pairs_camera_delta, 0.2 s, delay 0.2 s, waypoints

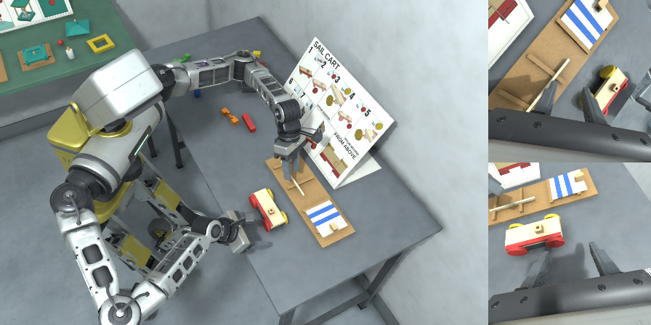R 39 204 1236, 64 17 75, 42 74 -53, 66. L 147 29 1336, 10 84 53, -58 48 -66, 41. Base. Camera 1186, 0 -59 -81

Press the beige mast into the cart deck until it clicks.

L: position x=-1 y=-22 z=+12 rotation rx=-4.6 ry=+17.3 rz=+1.8 grip=-3 | base forward=+0 left=+0 turn_left=+0.0
